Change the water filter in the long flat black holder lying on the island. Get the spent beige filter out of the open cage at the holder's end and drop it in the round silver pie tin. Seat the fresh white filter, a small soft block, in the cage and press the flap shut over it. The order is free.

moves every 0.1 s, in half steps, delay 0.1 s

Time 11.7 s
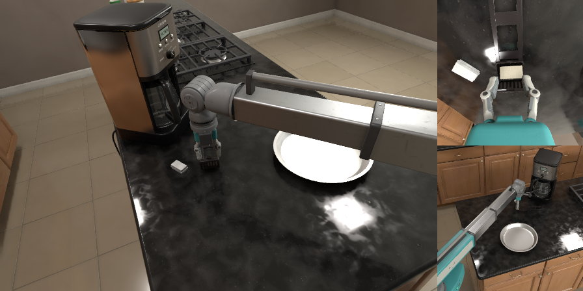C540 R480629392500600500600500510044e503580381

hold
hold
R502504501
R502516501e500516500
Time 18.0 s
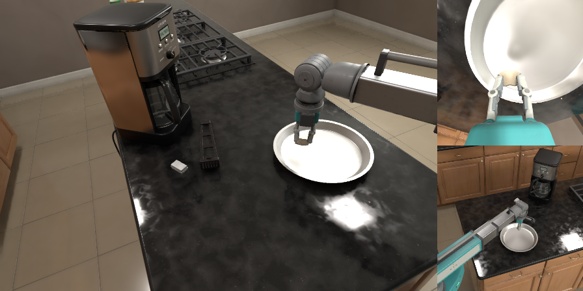C540 R547623397500600500596500473022e567575381

hold
hold
R500500500500500500531
hold
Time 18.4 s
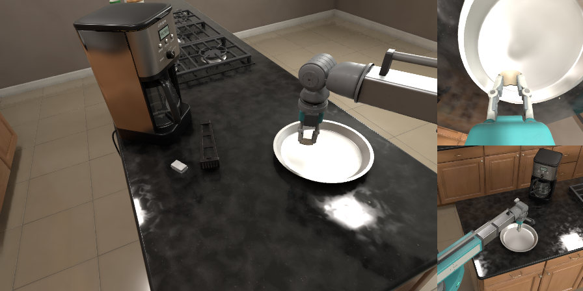C540 R549623397500600500596500471022e568575381

hold
hold
hold
hold
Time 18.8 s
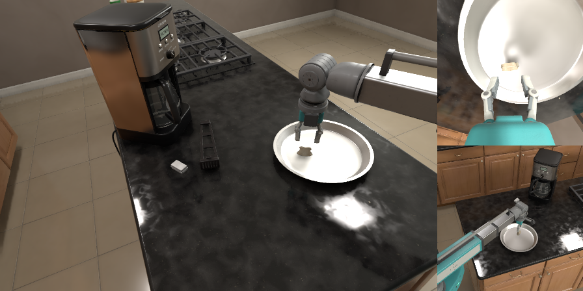C540 R549623397500600500596500471042e568575381

hold
hold
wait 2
R476500500500502500500
R446500497500506500500
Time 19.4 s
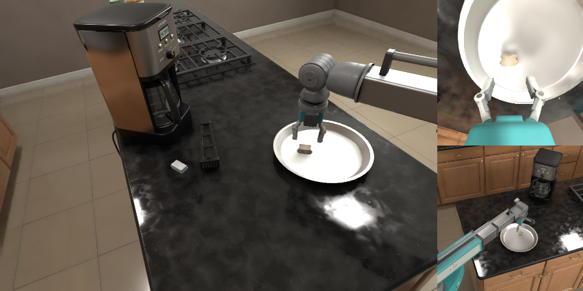C540 R548623397500600500596500471053e568575381

R414500495500510500500
R397500494500514500500
R380500493500516500500
R371500493500516500500
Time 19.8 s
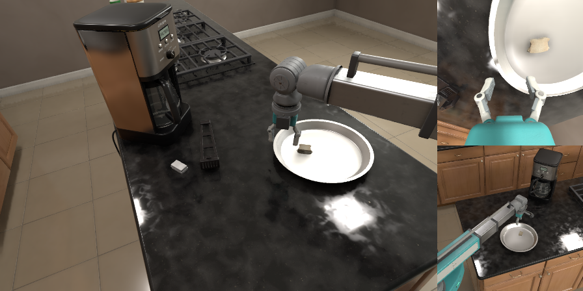C540 R529623396500600500593500463053e553575381

R366500493500516500500
R366500493501516503500
R365500492501518503500
R369500492500518500500
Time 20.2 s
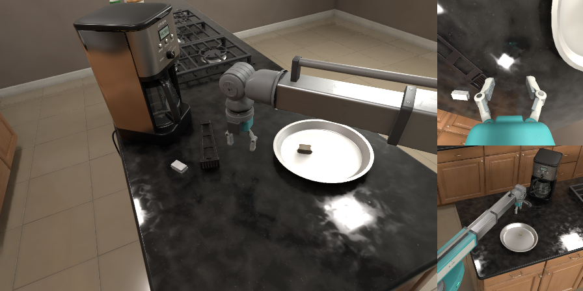C540 R496623393500600500587500450053e518575381

R369500492500516500500
R371500493499516502500
R384500494499514502500
R403500495499512502500
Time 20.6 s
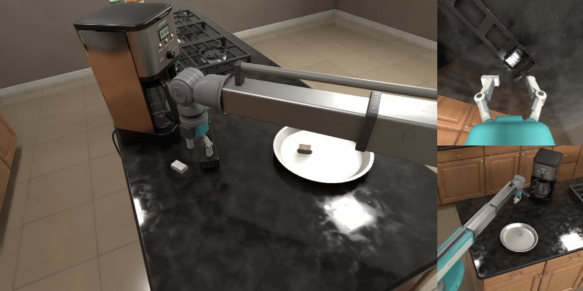C540 R469624391501600500580500441053e492575381

R429500496500508500500
R455500497500506500500
R478498499
R494498499
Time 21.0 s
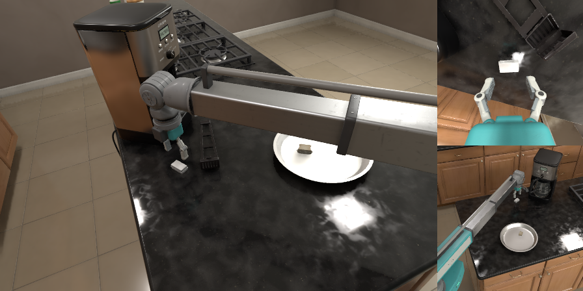C540 R458624390501600500577499437053e481575381

hold
hold
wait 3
R500506500
R500518500e500518500
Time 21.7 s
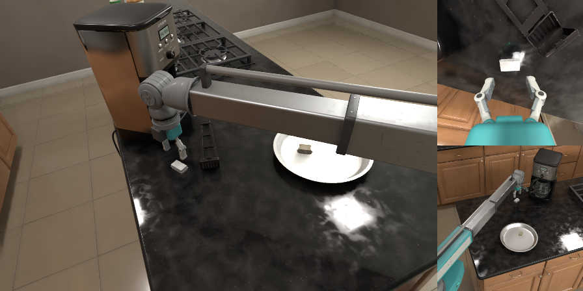C540 R458623390500600500577500437053e481575380

R500534500e500534500
R500546500e500542500
R500550500e500544500
R500546500e500546500
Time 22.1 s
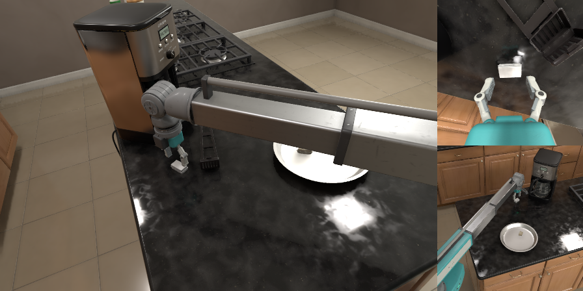C540 R458632390500600500577500437053e481583380

R500532500e500532500
hold
hold
R500498500500500500485
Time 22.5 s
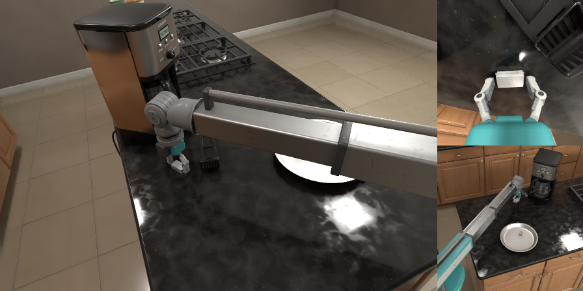C540 R458636390500600500577500437053e481588380

hold
hold
hold
hold
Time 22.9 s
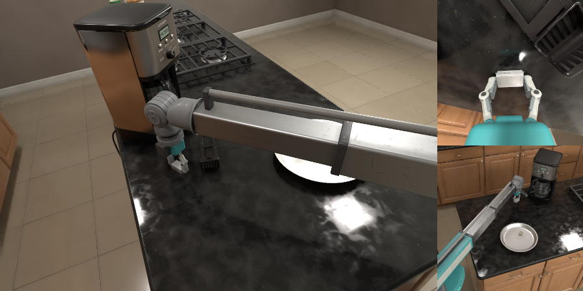C540 R458636390500600500577500437040e481588381

hold
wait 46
R500496500
R500486500e503486499
R502472501e503474499
